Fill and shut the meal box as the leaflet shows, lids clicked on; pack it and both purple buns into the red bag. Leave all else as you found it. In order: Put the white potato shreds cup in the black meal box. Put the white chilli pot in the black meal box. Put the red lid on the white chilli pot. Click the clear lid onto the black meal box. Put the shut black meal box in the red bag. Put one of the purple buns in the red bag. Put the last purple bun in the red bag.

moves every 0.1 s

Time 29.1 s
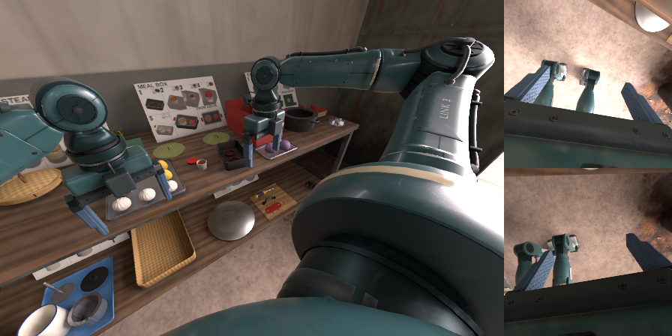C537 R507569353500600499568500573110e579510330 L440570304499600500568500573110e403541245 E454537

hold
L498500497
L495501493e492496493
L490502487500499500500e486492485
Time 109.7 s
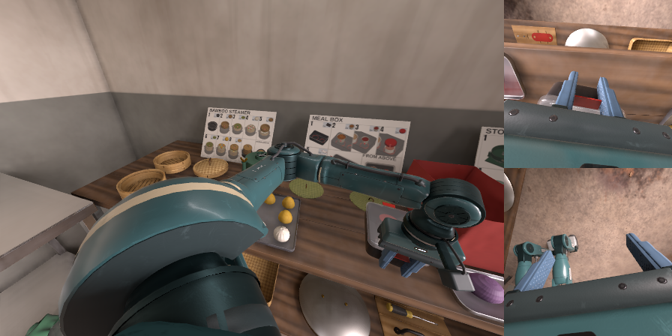C530 R615573175500600500543500410110e568513116 L581598306505599509412500547031e520550347 E565530

L500495500
hold
hold
hold
L500496501
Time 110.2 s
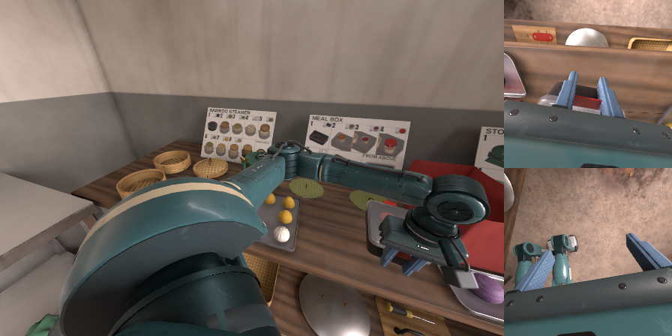C530 R615573175500600500543500410110e568513116 L581596306505599509412500547031e520549347 E565530

L500492502501499500500
L499487508501498500500
L498482515500496500500
L497478525500494499500e487487508
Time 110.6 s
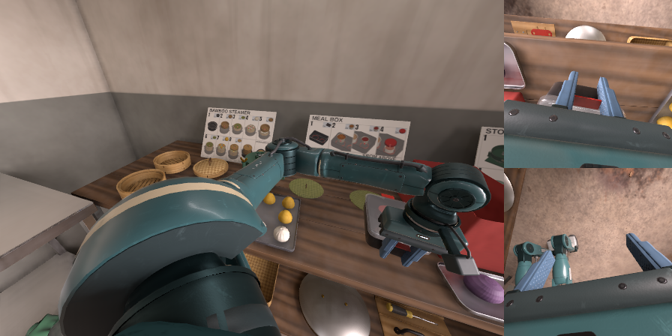C530 R615573175500600500543500410110e568513116 L581591310504599509410500544031e518547348 E565530

L496477533501492500500e483486510
L495477540501489500500
L494479544500488500500
L494479548501488500500
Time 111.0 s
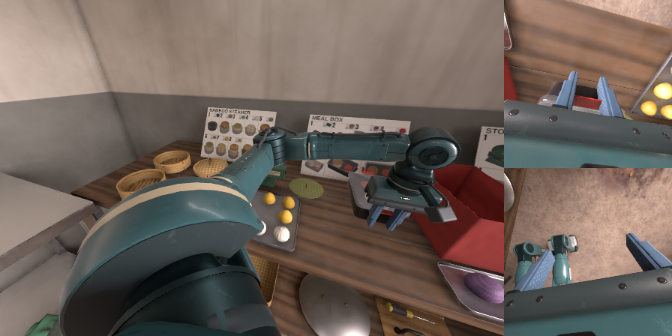C530 R615572175499600500543500410110e568513116 L578581327503600510405500530031e510542352 E565530

L494479548501488500500
L494479547501488500500
L494479547501488499500
L494479547501488500500
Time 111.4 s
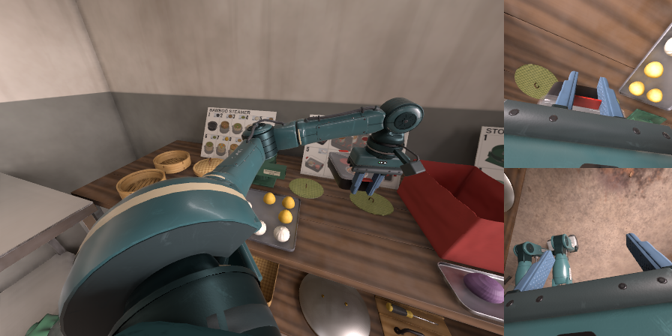C530 R615572175500600500543500410110e568513116 L575572348501599510401500512031e504539354 E565530

L494481545501489500500e495488501
L495483538501490500500
L496486530501492500500
L498490521501495500500
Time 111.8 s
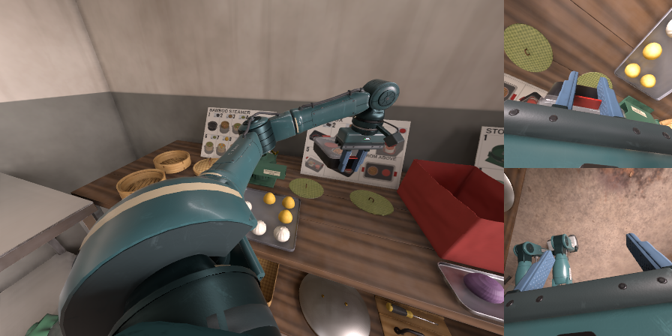C530 R615572175500600500543500410110e568513116 L573565364499600510400500496031e503535354 E565530

L499494513501497500500
L499497506501498500500
L500499502
hold
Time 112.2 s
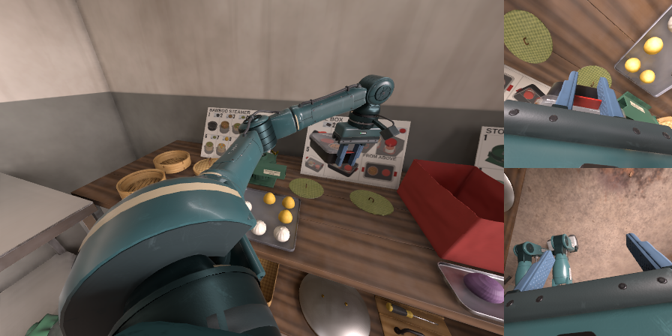C530 R615572175500600500543500410110e568513116 L572563368499599510400500493031e503534354 E565530

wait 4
L500500499
hold
hold
hold
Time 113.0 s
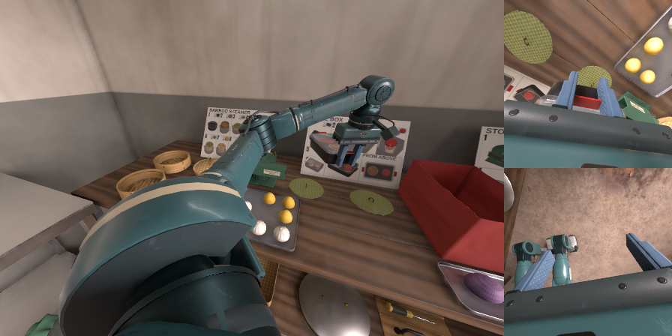C530 R615572175500600500543500410110e568513116 L572563368499599510400500493031e503534354 E565530

B503500496
B511500484
B522499468
B532498453
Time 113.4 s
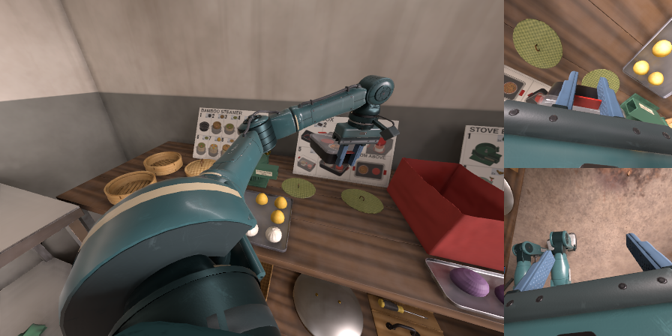C530 R615572175500600500543500410110e569513116 L572563368500599510400500493031e503534354 E565530

L502500500 B540497442
B545497435
L501499500501500500500 B546496434
L500499500 B544496436
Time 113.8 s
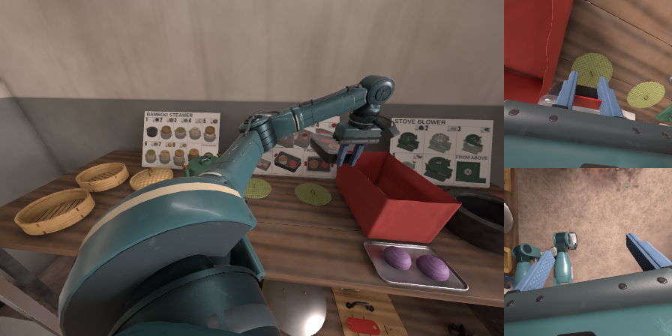C530 R615572175500600500543500410110e568513116 L572563368499599510400500493031e503534354 E565530

B539497444
B531498454
B520499469
B509499486
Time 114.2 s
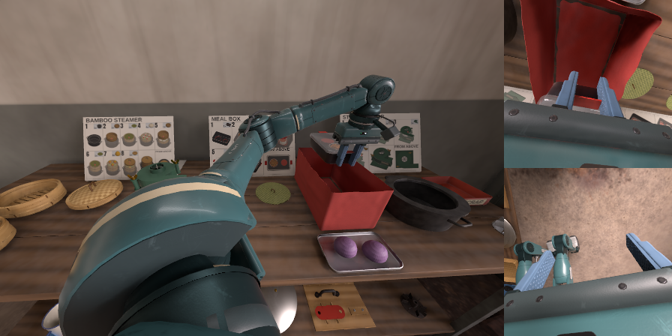C530 R615572175499600500543501410110e568513116 L572563368499599510400499493031e503534354 E565530

hold
hold
hold
hold
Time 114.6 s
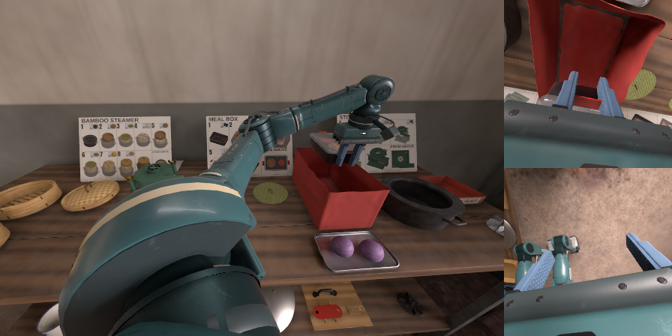C530 R615572175500600500543500410110e568513116 L572563368499599510400500493031e503534354 E565530

hold
hold
L501504499
L502510499
L502521499
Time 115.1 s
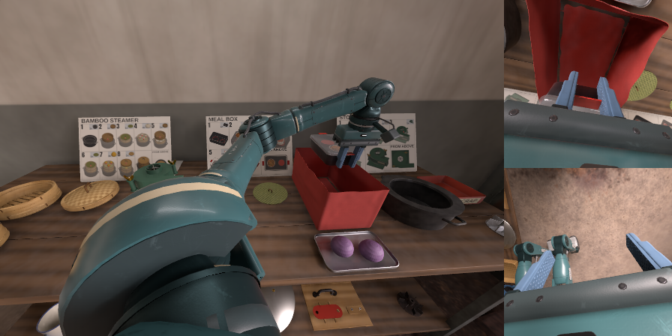C530 R615572175500600500543500410110e568513116 L573565368499599511400500493031e503535354 E565530

L501531499
L500537500
L500541501
L500542500
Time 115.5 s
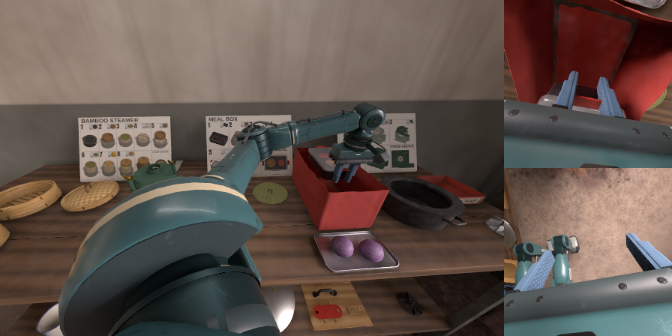C530 R615572175500600500543500410110e568513116 L573581368499599511400500493031e501542355 E565530

L500542500
L500540500e496511501
L500538500
L500531500
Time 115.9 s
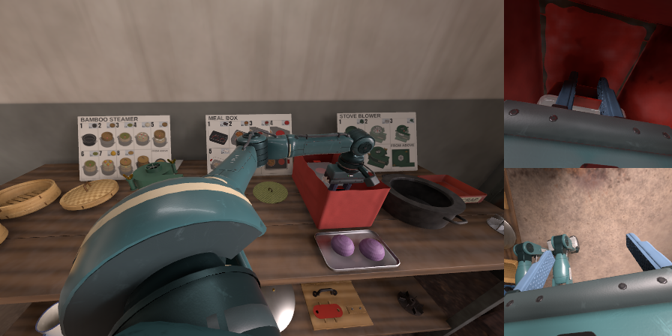C530 R615571175499600500543500410110e568513116 L573596368499599511400500493031e499547355 E565530

L499524500
L500517500
L500513500
L500508500
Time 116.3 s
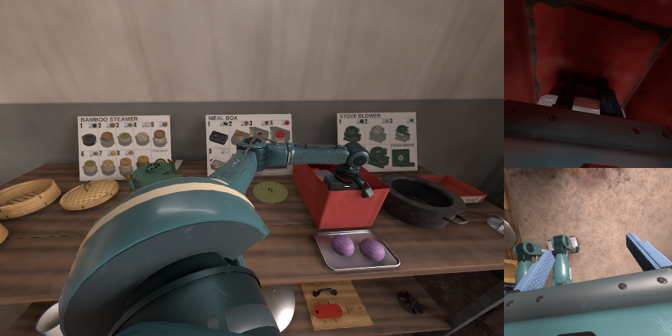C530 R615571175500600500543500410110e568513116 L573607368499599511400500493031e499550355 E565530

L500505500
hold
hold
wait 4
L499499500
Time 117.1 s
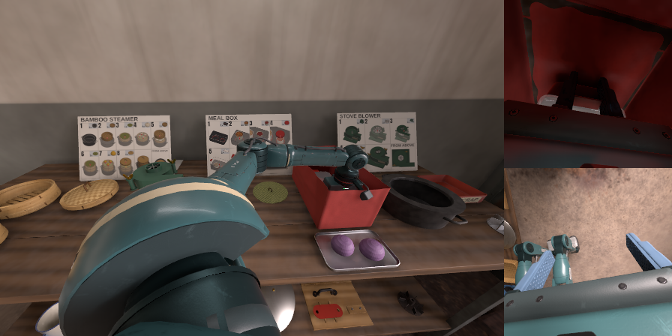C530 R615571175500600500543500410110e568513116 L573608368499599511400500493031e499550355 E565530

hold
hold
hold
L500500500500500500515
L500500500500500500513
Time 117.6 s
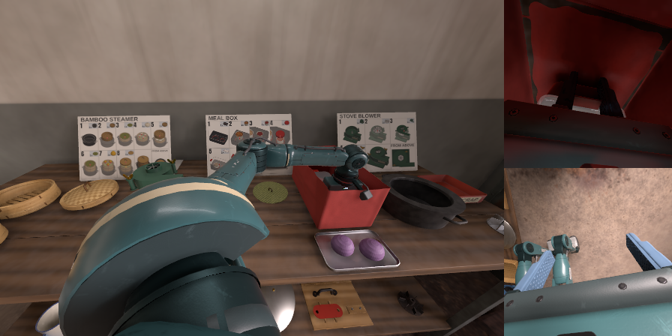C530 R615571175500600500543500410110e568513116 L573608368499599510400500493033e499550355 E565530

hold
hold
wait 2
L500497499
L500494498
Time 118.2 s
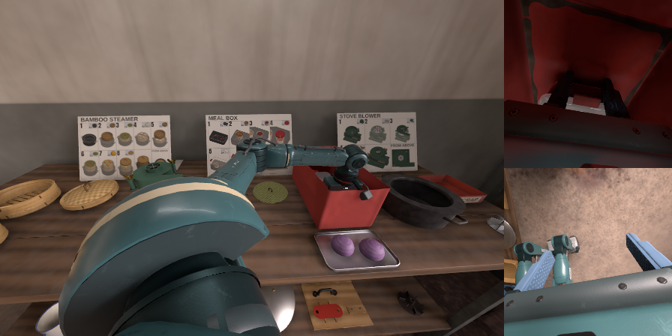C530 R615571175500600500543500410110e568513116 L573608367499599511400500493044e499550355 E565530

L501487497
L501480496
L500472495
L500465495
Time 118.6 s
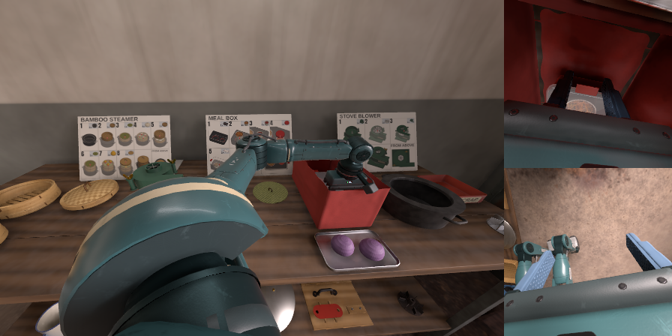C530 R615571175500600500543500410110e568513116 L573599366499599511400500493044e499547355 E565530

L500460496
L500458498
L500457499
L500458498
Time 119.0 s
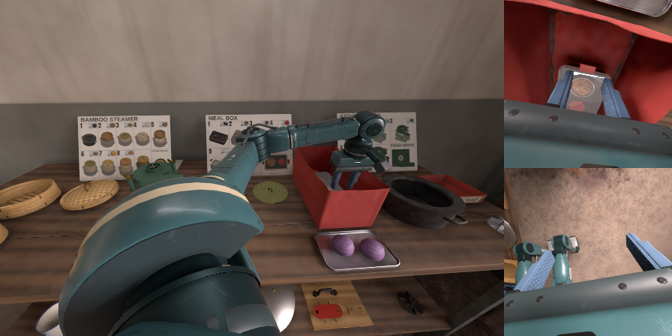C530 R615571175500600500543500410110e568513116 L573581365499599511400500493044e500542355 E565530

L498462494502497500500e505481498
L496468487504494501500
L493476477506490501500e502482498
L491485468508487502500e499481498
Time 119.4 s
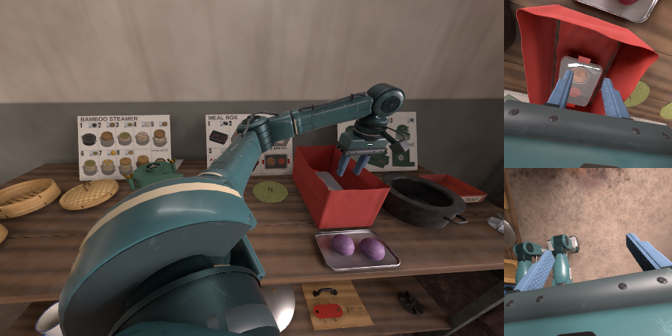C530 R615571175500600500543500410110e568513116 L572566359498599516401500485044e501534354 E565530

L488493460510483503500e502478496
L486501455510481503500e507475493
L487511458509482504500e511477491
L488521464508484504500e514478489
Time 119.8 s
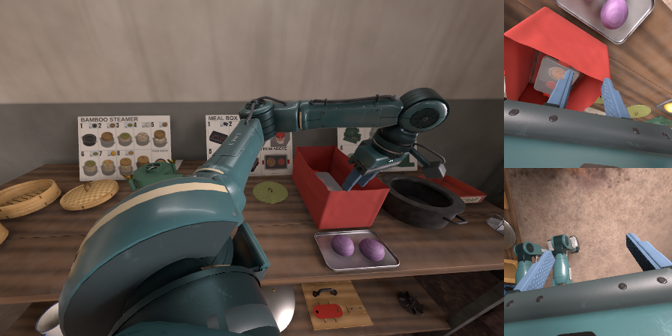C530 R615571175500600500543500410110e568513116 L566567340487595529409500459044e504524352 E565530

L491532472506487504500e514481489
L493538479504491503500e515491491
L496538487502494502500e512504496
L497534492501497501500e510510499
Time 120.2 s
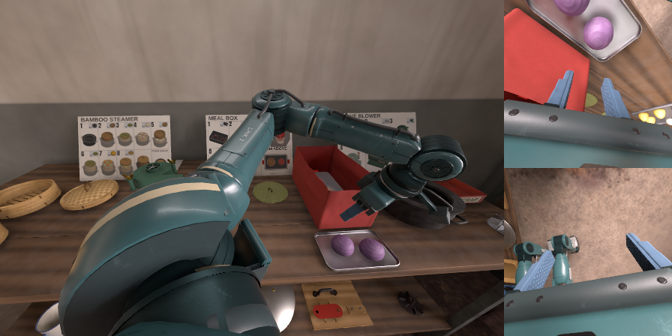C530 R615571175500600500543500410110e568513116 L563582331479592534416500446044e510520348 E565530

L498525495500498500500
L499515497500499500500
L500507499
hold
